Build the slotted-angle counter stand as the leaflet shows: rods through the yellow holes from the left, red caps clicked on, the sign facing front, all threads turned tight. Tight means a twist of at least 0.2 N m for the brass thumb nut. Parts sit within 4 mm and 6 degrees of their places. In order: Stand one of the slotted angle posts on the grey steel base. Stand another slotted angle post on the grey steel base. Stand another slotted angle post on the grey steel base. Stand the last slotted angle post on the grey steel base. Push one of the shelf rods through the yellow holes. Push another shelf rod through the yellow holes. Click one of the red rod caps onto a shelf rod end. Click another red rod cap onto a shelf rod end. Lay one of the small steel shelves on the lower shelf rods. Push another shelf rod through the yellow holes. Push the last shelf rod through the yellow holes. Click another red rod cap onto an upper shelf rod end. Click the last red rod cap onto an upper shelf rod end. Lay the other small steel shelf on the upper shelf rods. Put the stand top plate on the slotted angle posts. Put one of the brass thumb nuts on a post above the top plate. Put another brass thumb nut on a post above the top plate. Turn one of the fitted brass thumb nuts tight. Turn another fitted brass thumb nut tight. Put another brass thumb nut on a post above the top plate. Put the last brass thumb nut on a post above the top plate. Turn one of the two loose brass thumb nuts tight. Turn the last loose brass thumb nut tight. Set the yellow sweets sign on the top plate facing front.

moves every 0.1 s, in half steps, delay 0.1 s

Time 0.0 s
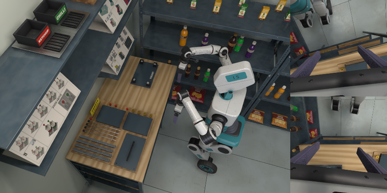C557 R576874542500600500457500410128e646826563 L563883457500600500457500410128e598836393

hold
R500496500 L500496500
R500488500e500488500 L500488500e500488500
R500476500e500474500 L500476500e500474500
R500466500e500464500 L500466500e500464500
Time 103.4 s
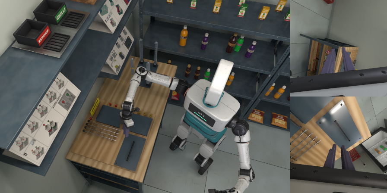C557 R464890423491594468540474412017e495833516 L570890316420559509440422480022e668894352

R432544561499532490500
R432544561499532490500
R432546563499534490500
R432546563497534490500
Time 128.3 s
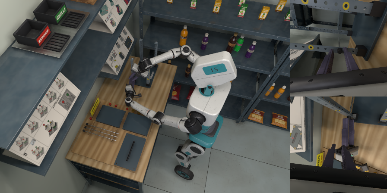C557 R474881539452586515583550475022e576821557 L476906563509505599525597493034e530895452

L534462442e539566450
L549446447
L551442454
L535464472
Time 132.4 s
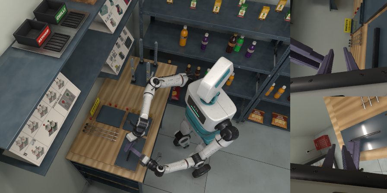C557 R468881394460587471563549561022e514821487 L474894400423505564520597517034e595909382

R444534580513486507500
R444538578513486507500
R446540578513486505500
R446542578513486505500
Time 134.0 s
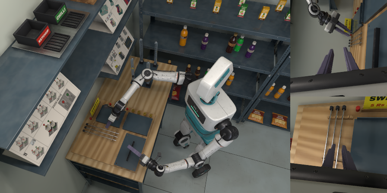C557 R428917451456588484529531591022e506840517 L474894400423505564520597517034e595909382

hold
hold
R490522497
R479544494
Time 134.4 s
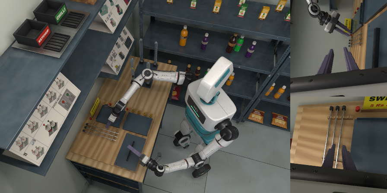C557 R427919451456588485529531591022e506841515 L474894400423505564520597517034e595909382

R477550494
R479540496
R485532496
R487526495
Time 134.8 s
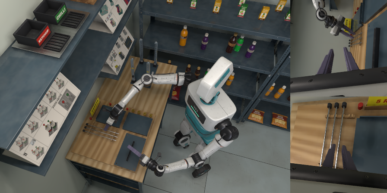C557 R423928450456588485529530591022e506848509 L474894400423505564520597517034e595909382

R492516497
hold
hold
R498498500500502500478
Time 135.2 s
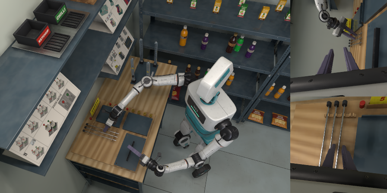C557 R422930450456588485529531591022e506850508 L474894400423505564520597517034e595909382

R498500500
hold
hold
hold
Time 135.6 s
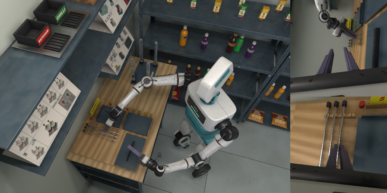C557 R421930450456588485530530590005e506850507 L474894400423505564520597517034e595909382

hold
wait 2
R500466500
R504436498500498502500
R519436488503488506500
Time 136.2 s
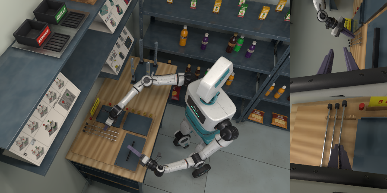C557 R422923449455588485529531591005e506846509 L474894400423505564520597517034e595909382

R534456476507478507500
R543474469507472509500
R549488467507468511500e502470520
R551494465507468511500e504474516
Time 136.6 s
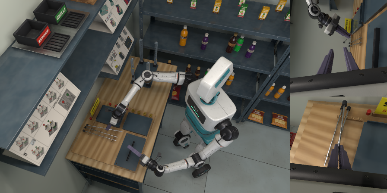C557 R431917443452585480508527596005e506838515 L474894400423505564520597517034e595909382

R551494465509468511500e503484514
R550496463509468511500
R552494462509468511500
R552494462507468513500
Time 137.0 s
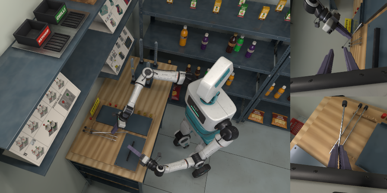C557 R442915435450583474482520596005e507835517 L474894400423505564520597517034e595909382

R551494465507468513500
R551496466509468511500
R553496464509466511500
R552494462507466511500e503482492
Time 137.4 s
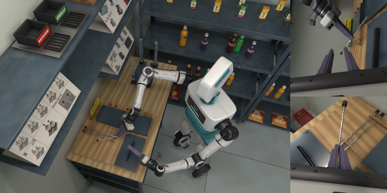C557 R454914427450580466456510589005e507833517 L474894400423505564520597517034e595909382

R552494462507468511500e503484488
R553494464509468511500e501492490
R553494464507468511500e501492490
R553494464507468511500e503488486
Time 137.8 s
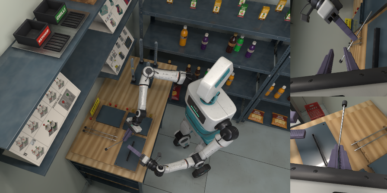C557 R466913418452577459435500576005e507830515 L474894400423505564520597517034e595909382

R553496464509468513500e502490482
R553496464509468513500e502490480
R553494464507468511500e504486479
R553494464507468511500
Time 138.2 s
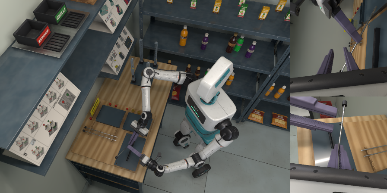C557 R477912410456576452418488557005e508828510 L474894400423505564520597517034e595909382

R555496464507468511500
R555496464507468511500
R553494464507468511500
R555494466507468513500e509480469
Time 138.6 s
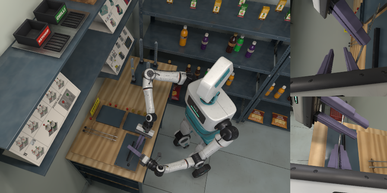C557 R489911402462575447409477534005e509826505 L474894400423505564520597517034e595909382

R553496466507470511500
R539498474507476509500
R524498483505484506500
R511498493
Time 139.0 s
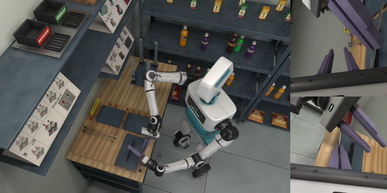C557 R498910397466576444406469515005e511822499 L474894400423505564520597517034e595909382

R506498497
hold
hold
R504500500498496500500 B500500499
B500500495
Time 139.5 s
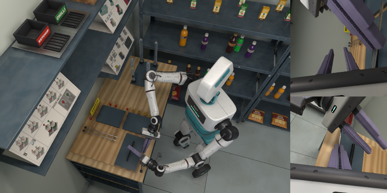C557 R498910397466576444406469515005e511822499 L474894400423505563520597517034e595909382

B500500486
B500500476
R502500500 L498500504 B500500466
B500500457
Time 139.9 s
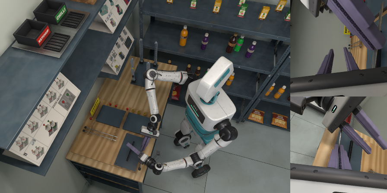C557 R495910403463576446407469520005e513822507 L471894408426505567521597516034e589909384

R502500502 L499500506 B500500449
B500500442
R502498500 B500500436
L498498504 B500500430
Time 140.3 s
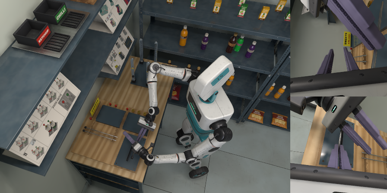C557 R487910425455575453412469535005e523822525 L464894434439505579523597512034e576909391

R502498500500500500500 B500500426
B500500424
B500500423
L500500502 B500500422
